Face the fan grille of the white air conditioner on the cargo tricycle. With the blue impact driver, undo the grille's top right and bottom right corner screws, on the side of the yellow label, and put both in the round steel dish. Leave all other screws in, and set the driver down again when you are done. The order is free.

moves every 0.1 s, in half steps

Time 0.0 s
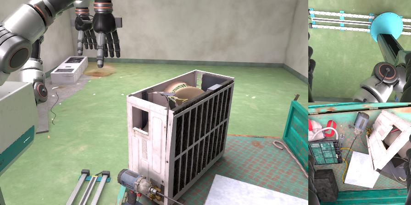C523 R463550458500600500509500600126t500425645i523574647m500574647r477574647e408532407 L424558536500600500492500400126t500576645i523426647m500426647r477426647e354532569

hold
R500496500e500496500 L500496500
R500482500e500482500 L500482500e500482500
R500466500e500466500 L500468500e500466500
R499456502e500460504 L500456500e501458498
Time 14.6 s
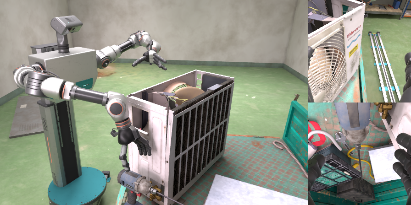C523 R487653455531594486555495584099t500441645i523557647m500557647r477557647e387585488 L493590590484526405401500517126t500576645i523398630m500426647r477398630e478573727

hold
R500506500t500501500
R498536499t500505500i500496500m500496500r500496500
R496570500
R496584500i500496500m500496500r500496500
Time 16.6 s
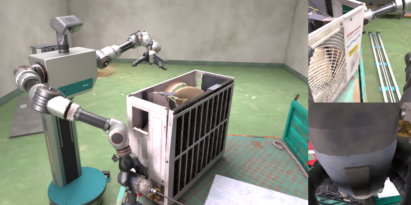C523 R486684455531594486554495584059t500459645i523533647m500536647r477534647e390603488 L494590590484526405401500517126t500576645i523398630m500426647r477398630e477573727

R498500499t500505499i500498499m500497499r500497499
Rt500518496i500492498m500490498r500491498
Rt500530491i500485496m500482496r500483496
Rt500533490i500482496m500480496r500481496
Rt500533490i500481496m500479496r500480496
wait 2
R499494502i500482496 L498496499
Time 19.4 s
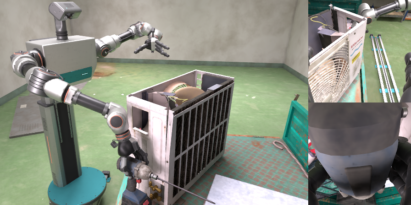C523 R486666455531594486555495584057t500462645i523532647m500536647r477534647e390583488 L497572594486526404401500514126t500576645i523398630m500426647r477398630e476557730

L523504538498492499500e484524525
L525508539498494499500e484530525
L525514539497494501500e485538524
L520516536496494502500e489548521
L514518530e495554516
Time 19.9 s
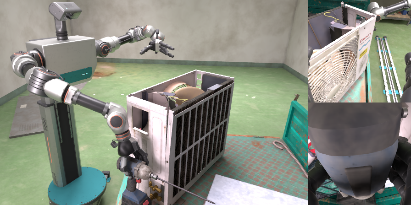C523 R486666455531594486555495584057t500462645i523532647m500536647r477534647e390583488 L505575603492523403400500508126t500576645i523398630m500426647r477398630e472568737

L509522523498500503500e499554509
L504524512e505552503
Re498494496 L499526502496504502500e508554495
Re498494496 L491526492496508502500e515554488
L485524483499510502500e521548482
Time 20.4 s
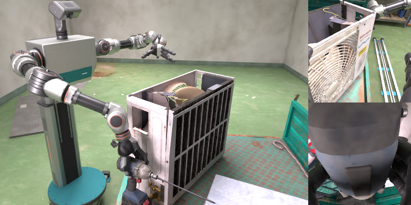C523 R486666455531594486555495584057t500462645i523532647m500536647r477534647e390583488 L506583605489521403401497511126t500576645i523398630m500426647r477398630e473584737

L480520475500512500500e525540476
L477518469501512498500e528538468
L474516467504512498500e528528468
L473514468504512498500e525518471
L472510473502512497500e524514470
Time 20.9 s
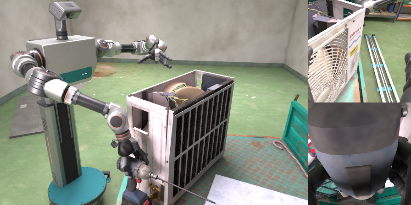C523 R486666455531594486555495584057t500462645i523532647m500536647r477534647e390583488 L500588595477523405403498523126t500576645i523398630m500426647r477398630e481593728

L476508475502512497500e522510473
L478506479502510497500e520504472
L481504485502506497500e512500484
L485502493502504497500
L491500499
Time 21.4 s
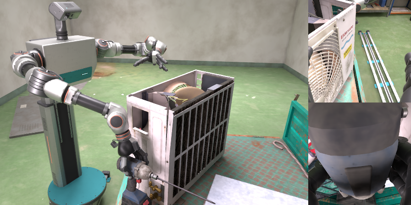C523 R486666455531594486555495584057t500462645i523532647m500536647r477534647e390583488 L495590589470526408405500531126t500576645i523398630m500426647r477398630e485594722

hold
hold
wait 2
L497496505
L495494508
hold
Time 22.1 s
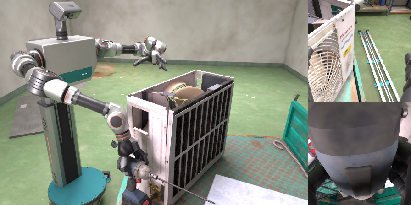C523 R486666455531594486555495584057t500462645i523532647m500536647r477534647e390583488 L495590589470526408405500531126t500576645i523398630m500426647r477398630e485594723

hold
hold
hold
Re490510494
Re488528490
Re486532491
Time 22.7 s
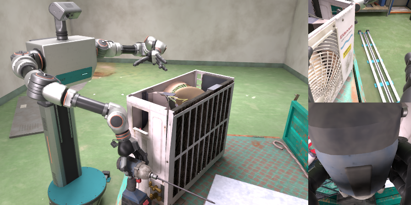C523 R486666455530594486555495584057t500462645i523532647m500536647r477534647e389587487 L495590589470526408405500531126t500576645i523398630m500426647r477398630e485594723

Re485534493
Re489536495
R498458503 L497498505
R498410503
R491380511
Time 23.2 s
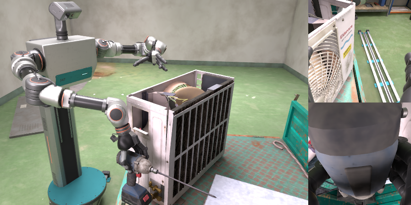C523 R486655454531594486555495584057t500462645i523532647m500536647r477534647e386590485 L495590589470526408405500531126t500576645i523398630m500426647r477398630e485594723

R480378520500502500500
R469388535
R456398548500504500500
R445410557500504500500
R436418564502504501500e441462474
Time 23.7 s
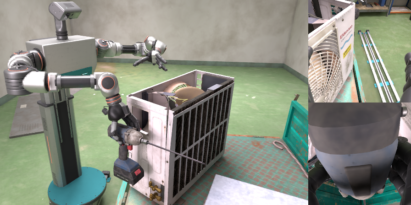C523 R475630465531594484557495582057t500462645i523532647m500536647r477534647e373578478 L495590589470526408405500531126t500576645i523398630m500426647r477398630e485594723

R434424567502504501500e446458480
R433426569502504501500e450458485
R433428569502506501500e451464488
R436428568502506501500e456466491
R434428570502504501500e463464495
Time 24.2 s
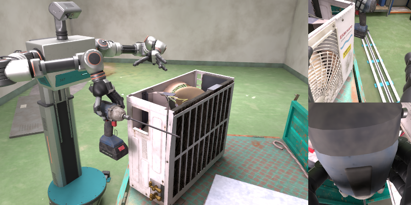C523 R458612483530594483561495579057t500462645i523532647m500536647r477534647e358569473 L494590589470526408405500531126t500576645i523398630m500426647r477398630e485594723

R433428571502504501500e463460498
R437430574502504501500e473462502
R442432580501504503500e483464504
R450438587e493458507
R457440591502502501500e498442515
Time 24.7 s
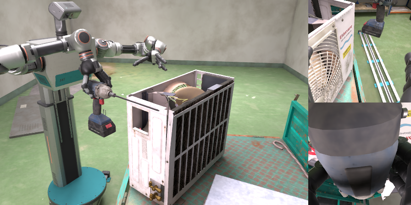C523 R442596504530594482564495577057t500462645i523532647m500536647r477534647e351559473 L494590589470526408405500531126t500576645i523398630m500426647r477398630e485594723

R462446597e507442519
R468452603e521446523
R473460606e535450527
R479468608e543452532
R484476611e552450538
